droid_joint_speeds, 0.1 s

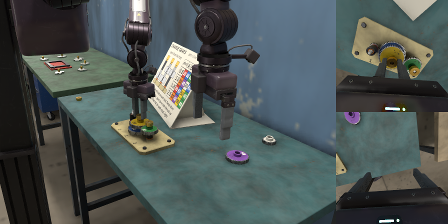R joints 9 112 -26 122 -65 11 117, 331 -438 1090, 0 0 -100, 0 -100 0, 110. L joints 102 -3 -133 113 -46 -5 -130, 300 1 944, 1 0 -100, 49 -87 0, 26. Torso joints 880. Base. Camera 15 -965 1362, 35 86 -38, 93 -38 0

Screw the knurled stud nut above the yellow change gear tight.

[-0.01, -0.01, 0.02, 0.00, -0.01, 0.00, 0.01, 0.00, 0.00, 0.01, 0.00, 0.00, 0.00, 0.00, -0.01, 0.62, 0.000, 0.000, 0.000, 0.00]
